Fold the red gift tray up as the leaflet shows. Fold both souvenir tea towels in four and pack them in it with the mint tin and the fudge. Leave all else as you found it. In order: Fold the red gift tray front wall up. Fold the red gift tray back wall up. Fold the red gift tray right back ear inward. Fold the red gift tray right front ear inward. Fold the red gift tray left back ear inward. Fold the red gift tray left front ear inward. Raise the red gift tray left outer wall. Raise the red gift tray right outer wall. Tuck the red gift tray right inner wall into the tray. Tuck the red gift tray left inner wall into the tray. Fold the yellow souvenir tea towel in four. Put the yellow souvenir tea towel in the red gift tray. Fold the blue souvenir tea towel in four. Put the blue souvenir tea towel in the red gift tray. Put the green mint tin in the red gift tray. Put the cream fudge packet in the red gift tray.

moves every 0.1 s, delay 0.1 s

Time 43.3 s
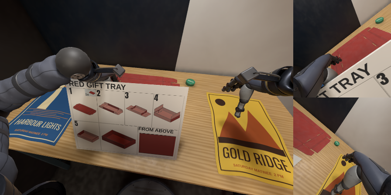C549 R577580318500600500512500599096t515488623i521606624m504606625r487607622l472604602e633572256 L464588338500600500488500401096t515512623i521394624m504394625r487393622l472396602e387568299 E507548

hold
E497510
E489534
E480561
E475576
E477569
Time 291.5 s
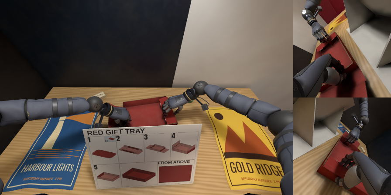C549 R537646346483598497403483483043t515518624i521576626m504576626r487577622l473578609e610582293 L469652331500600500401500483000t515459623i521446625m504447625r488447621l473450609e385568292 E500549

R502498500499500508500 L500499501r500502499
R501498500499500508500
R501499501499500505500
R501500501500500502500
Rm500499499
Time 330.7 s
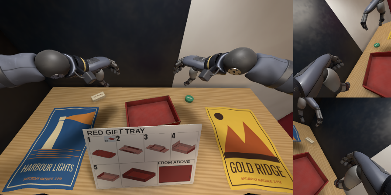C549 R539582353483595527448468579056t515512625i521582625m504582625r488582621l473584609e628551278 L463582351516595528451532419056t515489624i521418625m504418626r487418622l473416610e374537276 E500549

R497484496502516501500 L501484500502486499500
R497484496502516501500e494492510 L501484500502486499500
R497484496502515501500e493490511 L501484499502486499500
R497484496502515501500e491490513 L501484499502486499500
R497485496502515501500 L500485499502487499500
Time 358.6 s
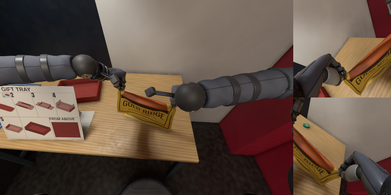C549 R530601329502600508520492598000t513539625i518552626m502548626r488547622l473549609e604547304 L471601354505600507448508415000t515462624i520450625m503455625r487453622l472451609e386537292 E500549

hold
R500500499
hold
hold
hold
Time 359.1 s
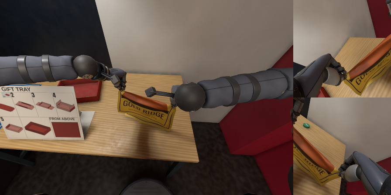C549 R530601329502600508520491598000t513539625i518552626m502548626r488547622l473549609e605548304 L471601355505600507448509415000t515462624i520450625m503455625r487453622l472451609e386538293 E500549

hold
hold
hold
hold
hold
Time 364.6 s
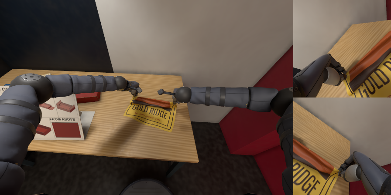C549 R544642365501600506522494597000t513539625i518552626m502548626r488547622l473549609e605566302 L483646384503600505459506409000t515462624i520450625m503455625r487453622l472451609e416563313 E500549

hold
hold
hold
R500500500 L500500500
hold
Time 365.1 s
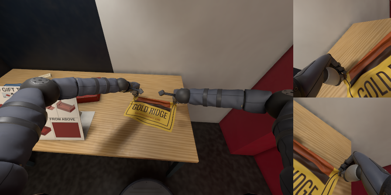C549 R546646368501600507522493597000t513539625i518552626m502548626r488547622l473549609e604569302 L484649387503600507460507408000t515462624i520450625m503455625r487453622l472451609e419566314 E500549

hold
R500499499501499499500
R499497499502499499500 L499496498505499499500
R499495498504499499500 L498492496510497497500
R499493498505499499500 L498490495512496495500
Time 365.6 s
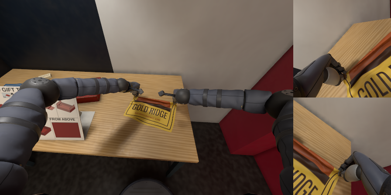C549 R545645368502600508521492597000t513539625i518552626m502548626r488547622l473549609e604569302 L484648387503600509461510409000t515462624i520450625m503455625r487453622l472451609e417567313 E500549

R500493498505499499500 L498489496512496495500
R500494498505498499500 L498489496513496496500
R500494498505498499500 L499490496513497496500
R500494498505499499500e503497499 L499491497513497496500e488518487
R500494498505499499500 L498491497512496496500
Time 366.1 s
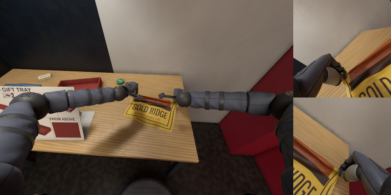C549 R545642368504598517518482597000t513539625i518552626m502548626r488547622l473549609e606569301 L483643385510594532469534411000t515462624i520450625m503455625r487453622l472451609e407577306 E500549

R499494498505498499500 L499490496512496495500
R500496498505498499500 L499492497512497496500
R502504502505498499500 L501503502508498498500
R503513506506498499500 L504515509
R504518508506498500500 L505520512
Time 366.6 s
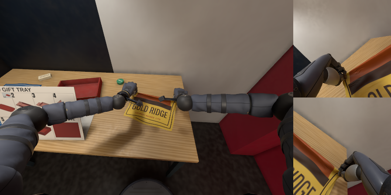C549 R545640368505596527515473595000t513539625i518552626m502548626r488547622l473549609e608569300 L483639385514585551477553418000t515462624i520450625m503455625r487453622l472451609e405586300 E500549

R504517508505498500500 L504519512
R502510505 L503512506e509504503
L501504501
R500499499501500500500
hold
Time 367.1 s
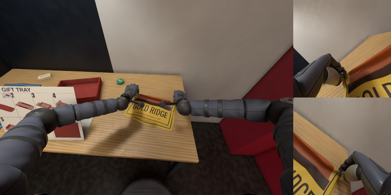C549 R546646371504594533512467593000t513539625i518552626m502548626r488547622l473549609e606574299 L485646389514585551477553418000t515462624i520450625m503455625r487453622l472451609e410590301 E500549

hold
R501507503e497500502 L500505502499500500500
R502513504 L501511504498500500500
R502516505 L502514505498500500500
R502515504 L502512504498500501500
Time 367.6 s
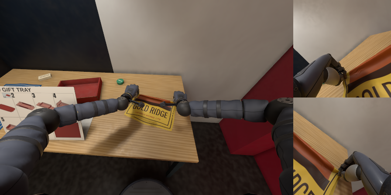C549 R547649372504594534512466593000t513539625i518552626m502548626r488547622l473549609e606575299 L485649390514586550477552417000t515462624i520450625m503455625r487453622l472451609e412591302 E500549

R501508503 L501507502
hold
hold
hold
L500499501499500500500
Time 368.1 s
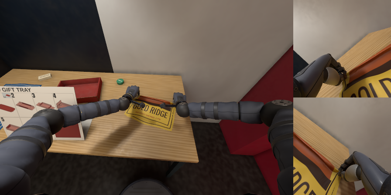C549 R547653373504594534512466593000t513539625i518552626m502548626r488547622l473549609e604577299 L485652391513587548477550417000t515462624i520450625m503455625r487453622l472451609e414592302 E500549

R500499500499500500500t504523490i502489495m502495497r499505501l498505501 L500498501t502479491i500511495m501501498r500495501l499495501
R500498500t503502497i502508501m502510500r498515501l497515502 L500497500499500500500t501498498i501491502m501486501r500489501l498487501
R500497500499500500500t502484499i503519500m500523501r499523501l499522501 Lt500515500i500480501m500476502r498476500l499475501
R500497500499500500500t501479500i502522499m501522500r500519500l500520500 L500497500499500500500t499521501i500476500m501478501r500480500l500480500
R500497500499500500500t500478501i501518499m501514499r502509499l501512499 L500497500498500501500i499481498m501485499r501488499
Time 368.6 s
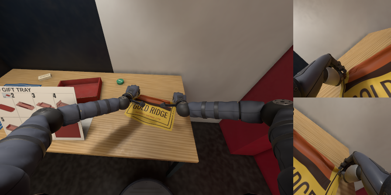C549 R547652373504595532513467594013t515535623i520563626m503562626r486564623l471566610e605576299 L485652391513587547477549416012t516466624i521439627m503438626r486437622l470434611e414591303 E500549

R500497500499500500500t500489501i500508500m501508499r501508499l501508499 L500497500i500491499m501491499r502492499l502493498
R500495500498500500500t500497500i500502500 L500496500498500500500t500503500
R500484500497498500500 L499485499495500501500r500496500
R499473499495496500500e508477501 L499474498492500502500
R499467498494495501500e510472500 L499468496491500503500
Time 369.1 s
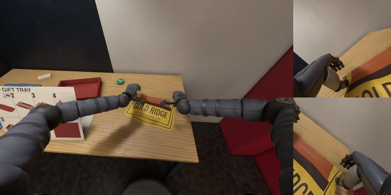C549 R548647373504596529511471595041t515519624i521575625m504574625r487575622l472577609e607571299 L485646391512590541476543413040t515481625i521426626m504426625r488425621l472423609e412583306 E500549

R499467498493495501500e509473499 L499468495490500503500e495461512
R500468499493495500500e508475498 L498468496490500503500e496460510
R499470499494496500500e508477497 L498471497491500503500
R500481499e503486499 L499482498494500502500
R499493500499499500500
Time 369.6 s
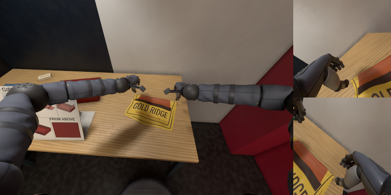C549 R547631372501598518503482598041t515519624i521575625m504575625r487575622l472577609e611558299 L484630388507596526474527407040t515481625i521426626m504426625r488425622l472423609e410565310 E500549

hold
hold
hold
R500500499
R500500500499497500500t500499500i500501500m500501500r500501500l500501500 L501500494499499500500t500502500i500498500m500498500r500498500l500498500
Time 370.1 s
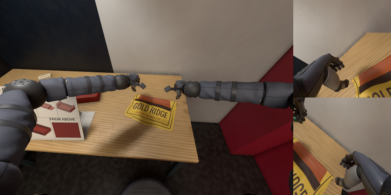C549 R547630372501598517502483598041t515519624i521575625m504575625r487575622l472577609e610558299 L484630388506597525474526407040t515481625i521426626m504426625r488425622l472423609e410565310 E500549

R499500502498492500500 L502501483497496500500
R497500504498488500500 L503502474496494500500
R497500504498486499500 L504503472496494501500
R497500504497486499500 L504503472495494501500
R497500504497487499500 L504503472495493501500e499498500
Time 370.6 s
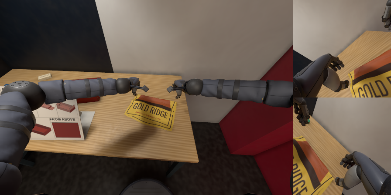C549 R546631373499599514487486598042t515519624i521575625m504575625r487576622l472578609e611557298 L485631379504598521481521404044t515483624i521424626m504424625r488423622l472421609e409567309 E500549

R496501503497487499500 L503503472495493501500
R496500503498486500500 L504503473495494501500
R496500504498486500500e495487505 L504503472495494500500e501502500
R497500504497487499500 L504503472495494500500e503502501
R496500504497487499500 L505505476496494501500
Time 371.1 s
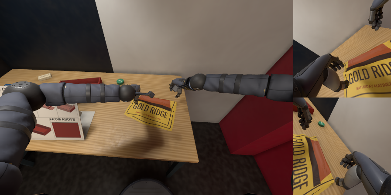C549 R544631375497600509462491592042t515519624i521576625m504575625r487576622l472578609e610552300 L487633363502599512493512401044t515483625i521424626m504424625r488423622l472421609e409567309 E500549

R496501504497487499500 L507510484497493501500
R491503505498486499500e492503506 L510512489497493500500
R483510506499486500500 L511513491498494500500
R476516506499487499500 L511514491498494500500
R472516508499487499500 L510514491498493500500
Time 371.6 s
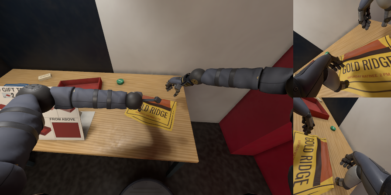C549 R539633377497600504440495580042t515519624i521576625m504575625r487576622l472578609e604551304 L491638354500600507505507400044t515483625i521424626m504424625r488423622l472421609e415572311 E500549

R472516508499486499500 L510514490498493499500
R473516507500486499500 L510513490498494499500
R474516507500486499500 L511513490498494500500
R474516507499487499500 L511513490498493500500e517508502
R473516507499487499500 L510513490498493500500
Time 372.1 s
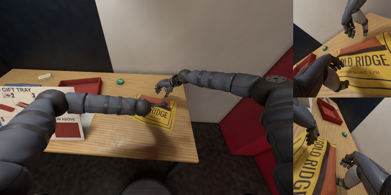C549 R524642381499600501422498562042t515519624i521576625m504575625r487576622l472578609e591564310 L497645349500600503517503402044t515483625i521424626m504424625r488423622l472421609e423578312 E500549

R473516508500486499500 L510513491498494500500
R479512506500489499500 L508511492498495500500
R490506502
hold
hold
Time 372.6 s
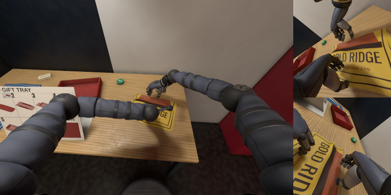C549 R513649384500600500411500546042t515519624i521576625m504575625r487576622l472578609e577574313 L501651344500600500527500404044t515483624i521424626m504424625r488423622l472421609e430583312 E500549

hold
R500505500 L500504500
R500510499 L499508500
R500513498 L499510500
R500513498 L500509500
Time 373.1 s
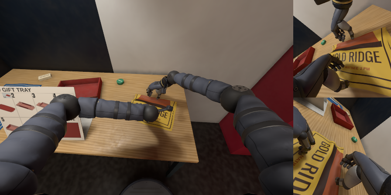C549 R513651384500600500411500546042t515519624i521576625m504575625r487576622l472578609e576575313 L501653344500600500527500404044t515483625i521424626m504424625r488423622l472421609e430584311 E500549

R500513498 L500509500
R499511498 L500508500
R499507498 L500505500
hold
hold
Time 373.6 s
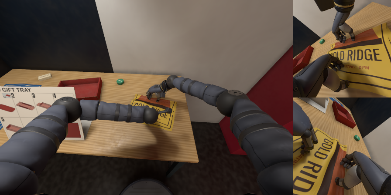C549 R513657383500600500411500546042t515518624i521575625m504575625r487576622l472578609e575579312 L501657345500600500527500404044t515483625i521424625m504424625r488423622l472421609e430586311 E500549

L500501500
Rt500503500i500498500m500497500r500497500l500497500 Lt500497500i500503500m500502500r500503500l500504500
Rt500505500i500495500m500495500r500495500l500495500 Lt500494500i500505500m500505500r500505500l500506500
Rr500495500 Li500505500r500505500l500506500
Rt500504500i500495500m500495500r500495500l500495500 Lt500495500i500505500m500505500r500505500l500506500
Rt500504500i500495500m500495500r500495500l500495500 Lt500495500i500505500m500505500r500505500l500505500
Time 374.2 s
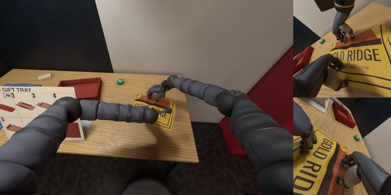C549 R513657383500600500411500546034t515522624i521571625m504571625r487571622l472573609e575579312 L501657345500600500527500404035t515478625i521428626m504428625r488428622l472427609e430586311 E500549

Rt500504500m500495500r500495500l500495500 Li500506500m500505500r500505500l500505500
Rt500504500i500495500m500495500r500495500l500495500 Lt500495500i500506500m500505500r500505500l500505500
Rt500505500i500495500m500495500r500495500l500495500 Lt500495500i500506500m500505500r500505500l500505500
Rt500505500i500495500m500495500r500495500l500495500 Lt500495500i500506500m500505500r500505500l500505500
Rt500505500i500495500m500494500r500494500l500495500 Lt500495500i500506500m500505500r500505500l500505500
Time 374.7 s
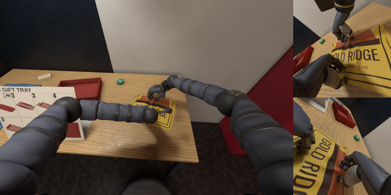C549 R513657383500600500411500546022t515527625i521564625m504564626r487564622l472565609e575579312 L501657345500600500527500404022t515472625i521434626m504435625r488436622l472435609e430586311 E500549

Rt500505500i500495500m500494500r500494500l500495500 Lt500495500i500507500m500505500r500505500l501505500
Rt499506500i500495500m500494500r500494500l500495500 Lt500495500i500507499m500505500r500505500l501505500
Rt499506500i500495500m500494500r500494500l500495500 Lt500494500i500508499m500505500r500505500l500505500
Rt499506500i500495500m500494500r500494500l500495500 Lt500494500i500508499m500505500r500505500l500504500
Rt500507500i500495500m500494500r500494500l500495500 Lt500494500m500505500r500505500l500504500
